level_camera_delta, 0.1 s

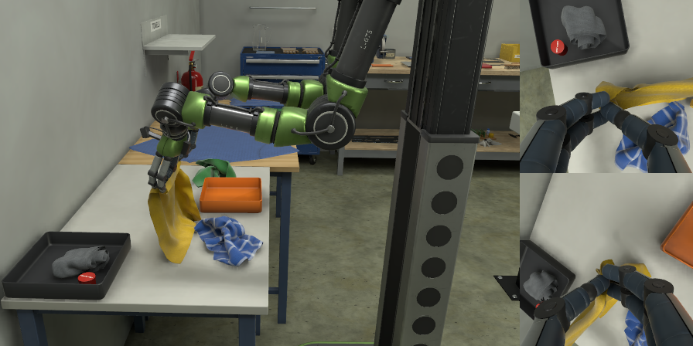R -240 463 1314, -33 94 0, 77 27 57, 0, tips 0 -5 145, 12 4 146, -12 5 147. L -242 464 1089, -33 94 0, 29 10 95, 0, tips 0 3 143, 12 -5 146, -12 -3 147. Base. Camera 686, 0 37 93, 100 -1 0

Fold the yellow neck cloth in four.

R503495504499502499501t500519489i500484492m500483491 L502496503500500500500t500484491i500514493m500516492 B500500500
